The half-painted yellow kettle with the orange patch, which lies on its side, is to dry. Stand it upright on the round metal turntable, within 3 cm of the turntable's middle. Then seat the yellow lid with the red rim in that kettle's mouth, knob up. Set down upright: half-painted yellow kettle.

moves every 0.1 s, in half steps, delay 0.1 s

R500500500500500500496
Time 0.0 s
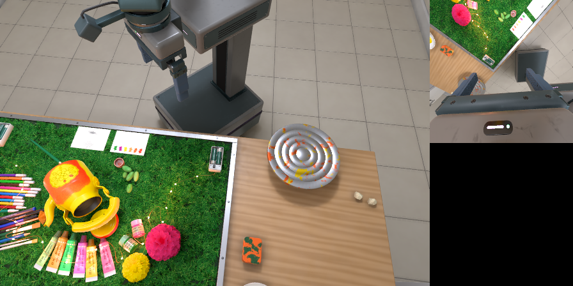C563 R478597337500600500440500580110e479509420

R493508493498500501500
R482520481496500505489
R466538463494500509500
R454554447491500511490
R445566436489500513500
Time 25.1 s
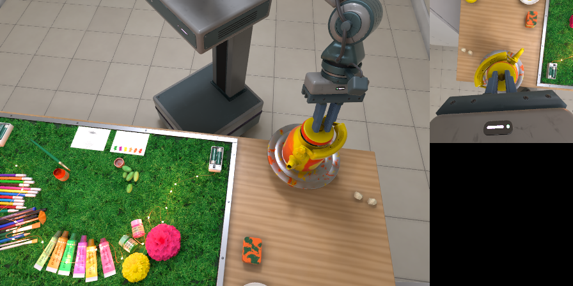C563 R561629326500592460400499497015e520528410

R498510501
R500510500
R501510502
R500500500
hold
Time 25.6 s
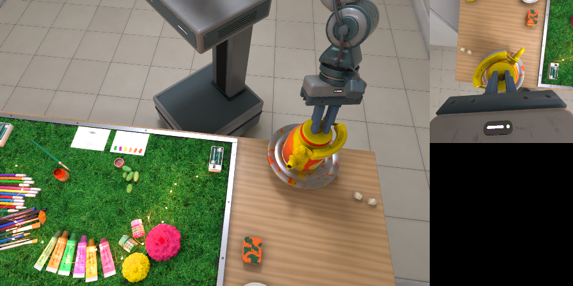C563 R561631326500592460400499497015e521529410

hold
hold
hold
hold
R498500501501500502520
hold
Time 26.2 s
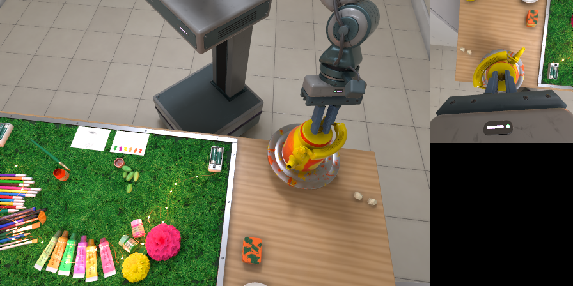C563 R561631326500592460400499497019e521529410

hold
hold
R501490504
R501472512
R501446519500500500523
R500422527
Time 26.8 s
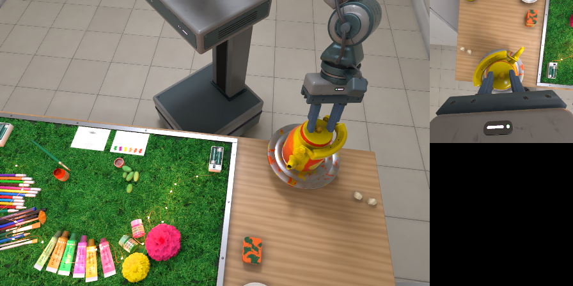C563 R561629326499592461400498497035e520527411

R500408532500500500540
R500406534500500500538
R499418530500500500524
R498440521
R499464513
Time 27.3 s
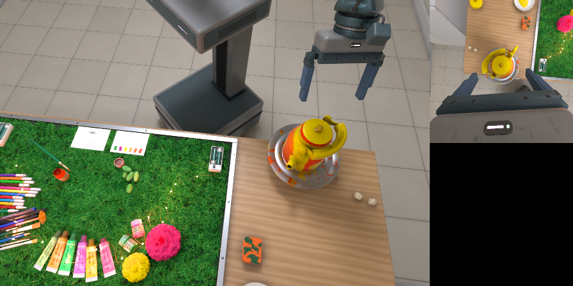C563 R561608334500592460400498497110e514516421

hold
R501496502
hold
hold
hold
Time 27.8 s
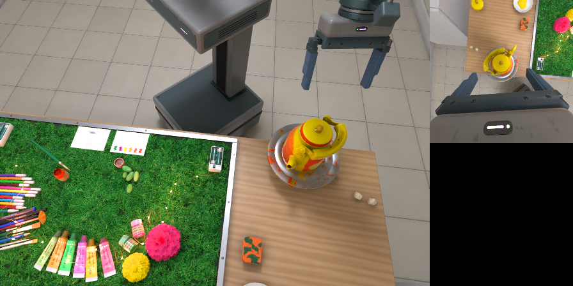C563 R561603336499592461400498497110e513515423

hold
hold
hold
hold
hold
